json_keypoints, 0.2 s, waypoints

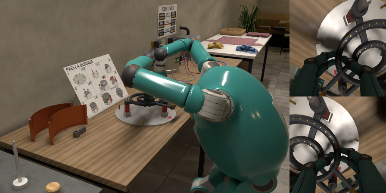R 371 -260 95, 0 -1 -100, -75 -66 0, 10, tips 0 -15 145, 12 13 146, -12 13 146. L 409 -123 94, 0 -2 -100, 31 -95 2, 11, tips 0 16 145, 12 -12 146, -12 -12 146. Base. Camera 116 1253 650, 20 -92 -34, -97 -22 1
{"right": {"points": [370.1, -258.6, 214.9, 382.0, -249.4, 94.9, 359.2, -269.6, 95.0], "thumb": [0.0, -14.8, 145.1], "index": [11.5, 13.0, 146.2], "middle": [-11.5, 12.7, 146.0]}, "left": {"points": [409.3, -120.6, 214.3, 414.0, -137.1, 94.6, 404.6, -108.0, 94.1], "thumb": [0.0, 15.8, 144.5], "index": [11.5, -12.0, 145.9], "middle": [-11.5, -12.0, 145.9]}, "base": [0.0, 0.0, 0.000]}

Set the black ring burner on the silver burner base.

{"right": {"points": [370.4, -258.5, 215.0, 383.5, -248.2, 95.0, 358.1, -270.6, 95.0], "thumb": [0.0, -17.3, 145.1], "index": [11.5, 15.5, 146.2], "middle": [-11.5, 15.2, 146.0]}, "left": {"points": [408.8, -119.8, 214.2, 414.0, -138.0, 94.5, 403.6, -105.6, 93.9], "thumb": [0.0, 18.4, 144.5], "index": [11.5, -14.5, 145.9], "middle": [-11.5, -14.4, 145.9]}}
